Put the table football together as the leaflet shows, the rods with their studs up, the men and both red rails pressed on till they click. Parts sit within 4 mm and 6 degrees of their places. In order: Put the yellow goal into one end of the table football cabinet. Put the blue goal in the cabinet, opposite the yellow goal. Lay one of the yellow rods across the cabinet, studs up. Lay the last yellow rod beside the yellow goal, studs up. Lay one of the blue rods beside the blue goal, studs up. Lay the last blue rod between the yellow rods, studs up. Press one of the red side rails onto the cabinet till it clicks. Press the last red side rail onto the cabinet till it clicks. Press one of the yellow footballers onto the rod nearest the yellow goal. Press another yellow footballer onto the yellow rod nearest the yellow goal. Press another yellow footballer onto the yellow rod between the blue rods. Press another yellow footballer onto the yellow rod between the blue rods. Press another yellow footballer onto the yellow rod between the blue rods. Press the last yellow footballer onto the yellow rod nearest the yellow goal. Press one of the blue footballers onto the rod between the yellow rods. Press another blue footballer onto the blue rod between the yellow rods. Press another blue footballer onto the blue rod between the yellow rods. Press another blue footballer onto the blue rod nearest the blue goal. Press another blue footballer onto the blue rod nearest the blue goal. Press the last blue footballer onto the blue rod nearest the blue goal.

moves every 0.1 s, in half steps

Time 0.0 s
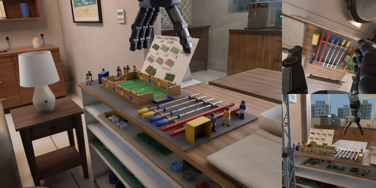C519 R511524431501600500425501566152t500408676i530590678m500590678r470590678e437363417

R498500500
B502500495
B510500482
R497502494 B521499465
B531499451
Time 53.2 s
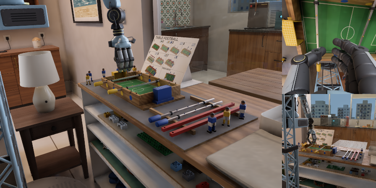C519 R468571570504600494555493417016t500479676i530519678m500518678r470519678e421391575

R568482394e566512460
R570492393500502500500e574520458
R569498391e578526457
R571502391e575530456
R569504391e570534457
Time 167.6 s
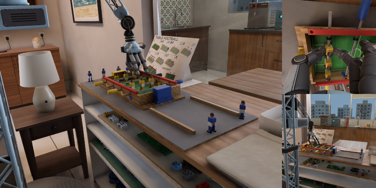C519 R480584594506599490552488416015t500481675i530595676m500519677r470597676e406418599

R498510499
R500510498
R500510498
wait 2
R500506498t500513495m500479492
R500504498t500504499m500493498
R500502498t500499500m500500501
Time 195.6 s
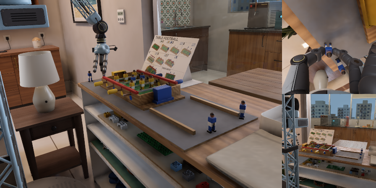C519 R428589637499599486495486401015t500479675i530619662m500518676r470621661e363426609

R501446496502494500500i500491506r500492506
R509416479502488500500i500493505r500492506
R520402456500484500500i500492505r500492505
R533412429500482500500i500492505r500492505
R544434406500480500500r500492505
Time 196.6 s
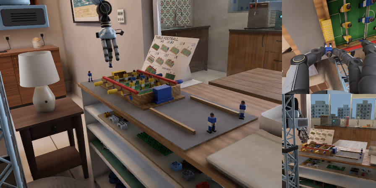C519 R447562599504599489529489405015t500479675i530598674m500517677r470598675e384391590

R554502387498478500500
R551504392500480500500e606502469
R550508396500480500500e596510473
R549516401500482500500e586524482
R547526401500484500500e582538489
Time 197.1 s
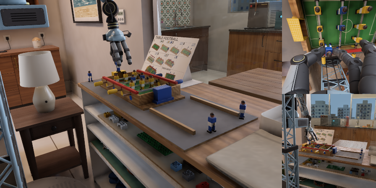C519 R461564571506599490547488412015t500479675i530595676m500517677r470594676e409386578

R537534418500488500500e579546494
R521544447500492500500e572550500
R508540475500494500500e551550507
R500524492
R497508497
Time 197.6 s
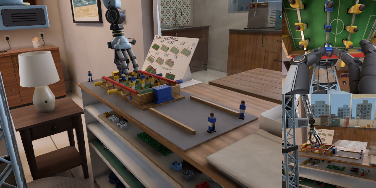C519 R468572559506599490553488416015t500479675i530595676m500517677r470594676e426391572

hold
hold
hold
hold
R495506497
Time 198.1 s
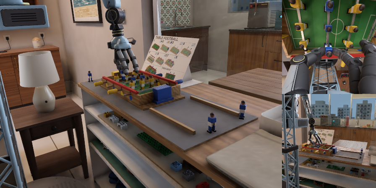C519 R468572559507599490553488416015t500479675i530595676m500517677r470594676e426391572

R495506497
hold
hold
R497508497
R499514496502502501500
R499518496
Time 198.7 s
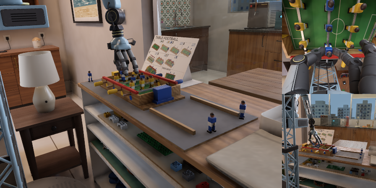C519 R467573559506599491553489416015t500479675i530595676m500517677r470594676e428392571

R499518496
R495520497
R495522497
R497528495
R497530497
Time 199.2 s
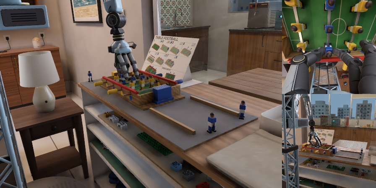C519 R468578559506599491552489416015t500479675i530595676m500517677r470594676e433395570

R497530497
R495530495
R494526493
R497520495
R495516497
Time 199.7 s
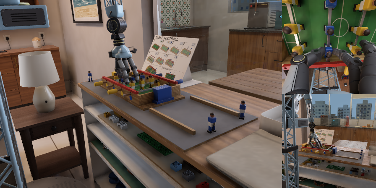C519 R468584559506599491552489416015t500479675i530595676m500517677r470594676e440400567

R495514495
R495514495
R495516495
R495516495500500502500
hold
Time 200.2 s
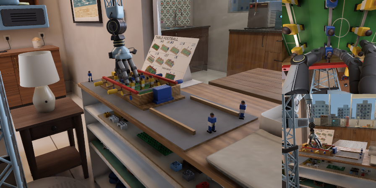C519 R468585559506599491552490416015t500480674i530595676m500518677r470594676e442400566

hold
R495514495t500512496m500481493
R495512495t500504499m500493498
R495510495t500499500m500499500
Rm500499500
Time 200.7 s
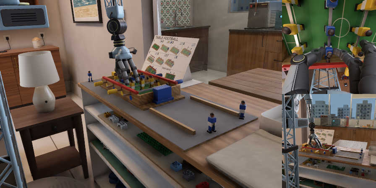C519 R468585559505599491553490416017t500479674i530595676m500519677r470594676e441400567

R495508495t500499500m500500499
R495502495t500499500m500500499
R497478495t500497500i500504498m500503500r500504498
R495452497t500495500m500504500
R487420507502492500500t500496500m500504500
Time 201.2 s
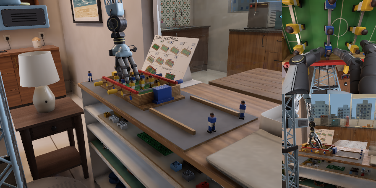C519 R468580559505599491553490416023t500476675i530597675m500522677r470597675e436396568

R476408519502480500500i500512494m500503501r500511494
R457426540502468500500t500498501i500519489m500502501r500518490
R435458560500460500500i500519488m500502501
R424486573500454502500i500515489r500515490
R421500576500450502500i500509493r500510492
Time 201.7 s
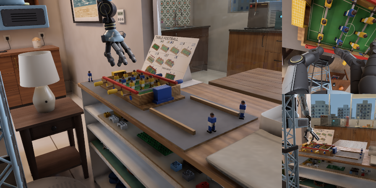C519 R455563572507600494575491435030t500472675i530618662m500526678r470616664e413382572

R424502575502448500500t500499500i500506495r500508493
R426502575502446500500r500505496
R424504573502446500500
R426504573502446500500
R426502573502446500500
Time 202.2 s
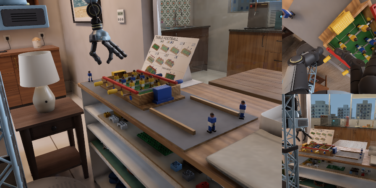C519 R436563592509600499597491479031t500471676i530624657m500526678r470625657e399381578

R426502573501446498500
R424502573501446498500
R424502575501448498500
R425504577501452496500
R424512575501454496500
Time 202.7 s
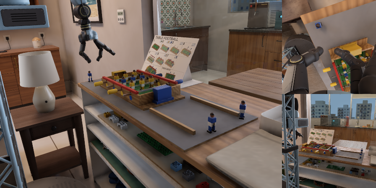C519 R417564612511599504596488527031t500471676i530624657m500526678r470625657e379383585

R434540566501460496500
R450566548501468496500
R473570525501482498500
R488556509
R498532499502498501500
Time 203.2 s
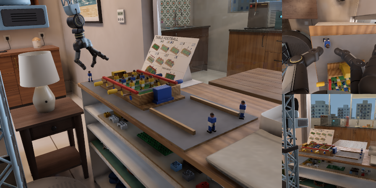C519 R406577624513599507586485549031t500471676i530624657m500526678r470625657e373396595

hold
R500502498500500500500
hold
hold
hold
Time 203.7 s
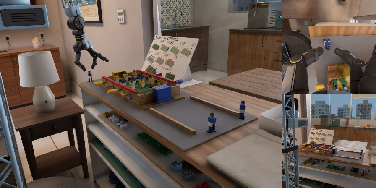C519 R406579624512599507586486549031t500471676i530624657m500526678r470625657e375397595

hold
R500500498
R500498498
hold
hold
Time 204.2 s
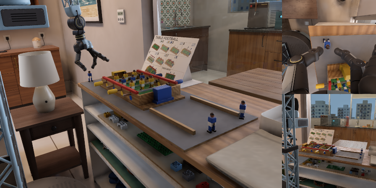C519 R406578624512599507586486549031t500471676i530624657m500526678r470625657e375397595

hold
R498516499
R498528499500498500500
R498538500500496500500
R496540501
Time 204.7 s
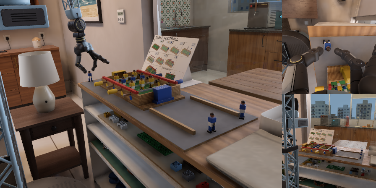C519 R406583624512599507585486550031t500471676i530624657m500526678r470625657e377401597

R496536499
R498526499
R498514499
hold
R498500499
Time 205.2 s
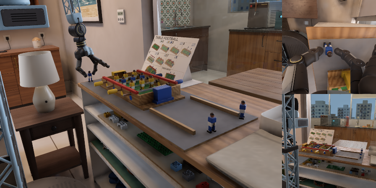C519 R406589624512599508585486551031t500471676i530624657m500526678r470625657e379406600

hold
Rt500501500m500499500
Rt500504500m500496500
hold
Rt500504500m500496500
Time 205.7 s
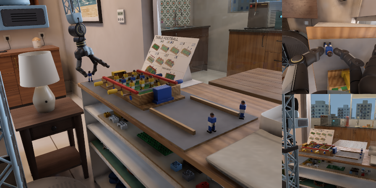C519 R406589624512599508585486551025t500474675i530624657m500523678r470625657e379406600

Rt500504500m500496500
Rt500504500m500496500
Rt500504500m500496500
Rt500501500m500499500
Rt500505498i500498502m500490496r500497502
Rt500512495i500494505m500480491r500493506
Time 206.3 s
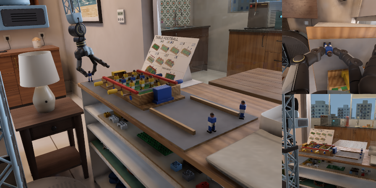C519 R406589624512599508585486551018t500478676i530624657m500519678r470624658e379405600

R498498499500498500500t500518493i500493506m500472487r500493506
R498474499500494500500i500492506m500474488r500492506
R501446496500490500500t500518493i500492506r500492506
R512418482498484500500i500492506r500492506
R526406464498478500500i500492505r500492505
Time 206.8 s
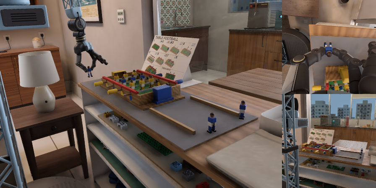C519 R407578622511599508581486557015t500479675i530613667m500517677r470612667e379396594

R547416440496472501500i500492505r500492505
R561438422497468503500i500492505r500492505
R566462419497466503500i500492505r500492505
R564478421496468501500
R559490425496470501500
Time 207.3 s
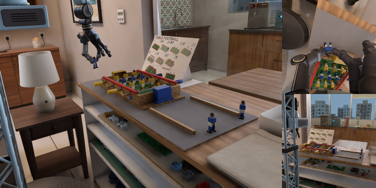C519 R423563604508599509562488578015t500479675i530601674m500517677r470600674e398380577

R556496428498470500500
R558500427499468502500
R559500425499468502500
R557500425499468502500
R559502425498466500500
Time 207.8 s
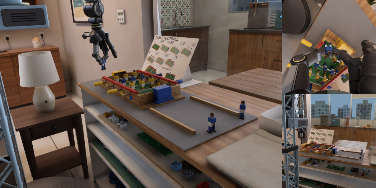C519 R438562585504599509536490593015t500479675i530600675m500517677r470599675e422378561

R561502424498464500500
R561502424500464502500
R559502425500466502500
R561502422500466500500
R559502425500466500500
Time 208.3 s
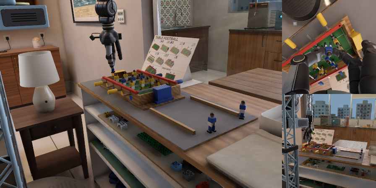C519 R455562565501600510504490599015t500479675i530600675m500517677r470599675e441378540

R561502424500466500500e576520404
R563502422500466502500e570522403
R567502415502466501500e565524399
R574504409502464501500e560528398
R579506399502462500500e557532399
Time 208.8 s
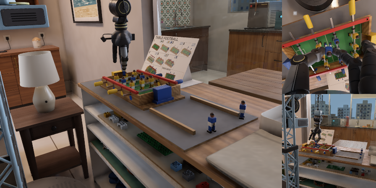C519 R472562544497599510474490596015t500479675i530600675m500517677r470599675e455379515

R578510403502466500500e552536404
R572520409502470500500e552546412
R569530414502474500500e552558421
R550540436502480500500e549562450
R524546465502488500500e545562484
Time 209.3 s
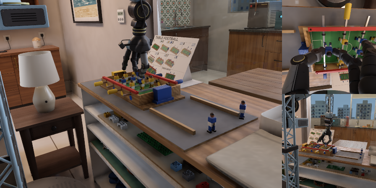C519 R491568521494599511449488585015t500479675i530600675m500517677r470599675e465387490

R504532491e533546508
R500512500500498498500
hold
Rm500475489
hold
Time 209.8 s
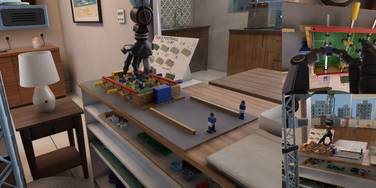C519 R492572520494599511447488584015t500479675i530600675m500517677r470599675e468391489

hold
hold
R496502499
hold
hold
hold
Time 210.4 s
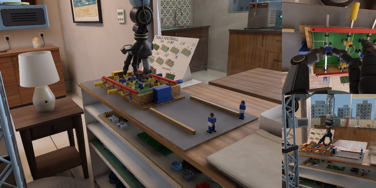C519 R492572520494599511447488584015t500479675i530600675m500517677r470599675e468391489

R498502500498498499500
R499504502493498496500
R499506502
R498506500
R499510496
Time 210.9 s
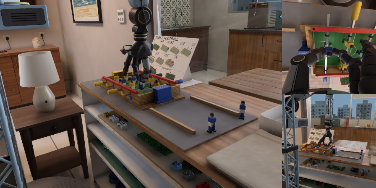C519 R492573521496600508446491584015t500479675i530600675m500517677r470599675e467391496

R499514496
R498518500
R498520500
R497524497
R497528497
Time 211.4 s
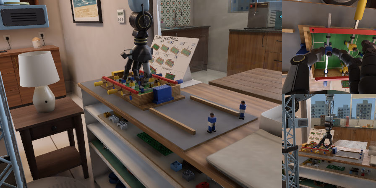C519 R492578521495600508446491584015t500479675i530600675m500517677r470599675e470395496

R498528499
R498526500
R498520499
R498516499
R498512499
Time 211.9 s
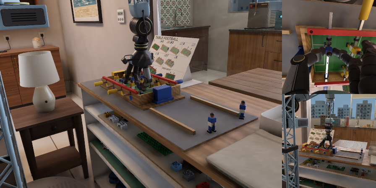C519 R492584521496600508446491584015t500479675i530600675m500517677r470599675e473400498

R498512500
R498510500
R498512499
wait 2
Rt500513495m500481493
R498506500t500505498m500493498
Rt500499500m500500501
R498504500m500501500
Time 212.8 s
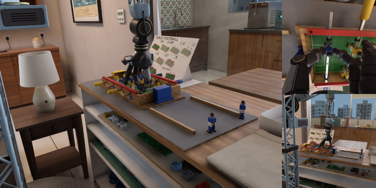C519 R492585521496600508446491584017t500479675i530600675m500519677r470599675e474401498

Rt500499500
R496498499t500499500m500500499
R496474499t500497500m500502500
R500446498t500494500i500508495m500505500r500508495
R505416488500508500500t500494500i500514491m500506500r500514491
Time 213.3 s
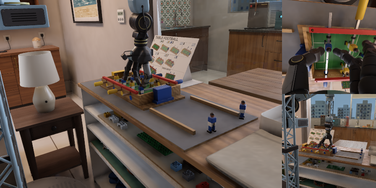C519 R492577521496600508446491584026t500474675i530603673m500523677r470603673e471396497

R514404474500520500500t500496501i500519487m500505501r500519487
R534424446500530498500i500515489r500515489
R554456422500538498500i500511491r500512491
R565484407500544500500i500507494r500507494
R566498403500548500500r500504496
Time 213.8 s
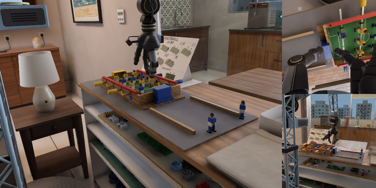C519 R505563503499600508476492597032t500471676i530623658m500527678r470623659e462384483

R562502405500550500500r500501499e524534473
R561502408500552498500r500505496e525534483
R562502412500554498500r500505496e525534483
R560502410500554498500
R560502410501554498500
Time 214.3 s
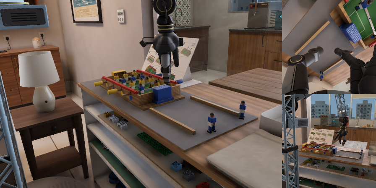C519 R521563479503600507525492597032t500471676i530624657m500527678r470624658e464388471

R560502410501554498500
R561500410501554498500
R560502410501554498500
R561502410503552495500
R561502408503550495500
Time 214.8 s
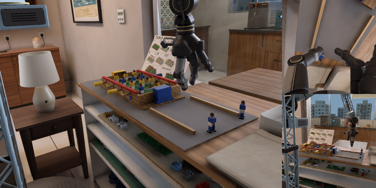C519 R538563455509599507568489573032t500471676i530624657m500527678r470623658e466395462

R562502405503546497500
R563510407503542497500e540570496
R554538420503538497500e547586496
R539566436503532497500e550600495
R522572463501518498500
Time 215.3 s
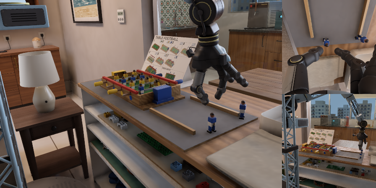C519 R553572435512599507588486545032t500471676i530624657m500527678r470623658e473409455

R505560486500506498500
R496534501
R496512501500500498500
hold
hold
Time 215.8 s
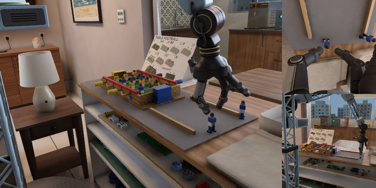C519 R553578434513599507589486544032t500471676i530624657m500527678r470623658e475416453

R496514501
R494528501500502500500
R494540500
R496540499
R496536499
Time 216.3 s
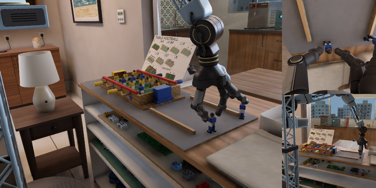C519 R553586434512599507589486543032t500471676i530624657m500527678r470623658e477421452

R498526499
R498516499
hold
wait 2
Rt500504500m500496500
Rt500505500m500495500
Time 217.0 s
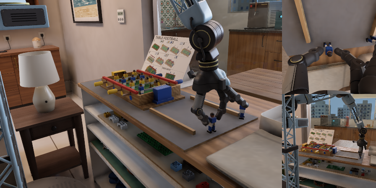C519 R553588434513599507589486543029t500473676i530624657m500525678r470623658e478424451

Rt500505500m500495500
Rt500505500m500495500
Rt500505500m500495500
Rt500505500m500495500
Rt500501499m500498499
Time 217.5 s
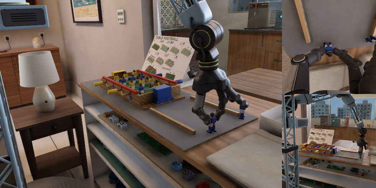C519 R553588434513599507589486543018t500478676i530624657m500520679r470623658e478424451

Rt500507497i500497503m500488495r500499500
Rt500514494i500493506m500477490r500496503
Rt500519492m500472487r500493506
R498488499500498500500i500492506r500493505
R498466499500494500500i500492506r500495504
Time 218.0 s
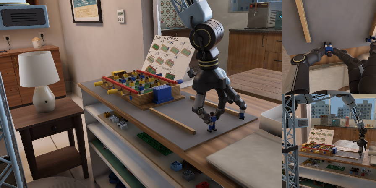C519 R553587434512599507589486544015t500479675i530616664m500517677r470613667e478423451

R494438508498486500500i500492506r500495503
R485416520498476500500i500492505r500494504
R476412541498468500500i500492505
R464424561497462503500i500492505r500494504
R456446579497458503500i500492504
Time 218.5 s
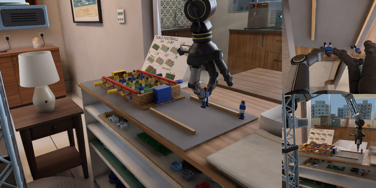C519 R547566445510599507574488566015t500479675i530604672m500517677r470605672e471405456

R453464591499456502500
R449478592499454502500i500496502r500499500
R449488592499452502500i500495502r500501499e510490562
R450496593499452504500r500500499
R452498593499452504500r500497501
